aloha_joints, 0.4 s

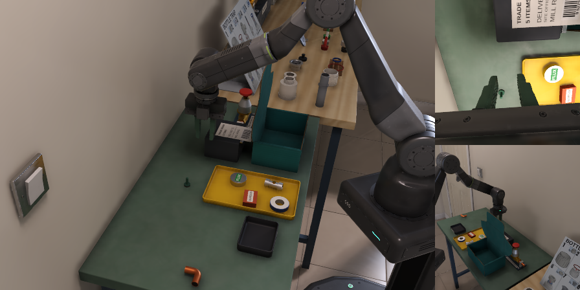R joints 35 47 74 0 60 90, 489 -375 125, -1 0 -100, -82 57 0, 30. Torso joints 524. Base. Camera 902 676 887, -32 -75 -58, -93 37 4
[0.602, 0.819, 1.285, -0.004, 1.040, 1.576, 0.27, 0.524, 0.000, 0.000, 0.000]

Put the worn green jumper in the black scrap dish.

[0.458, 0.897, 1.234, 0.001, 1.010, 1.717, 0.27, 0.524, 0.000, 0.000, 0.000]
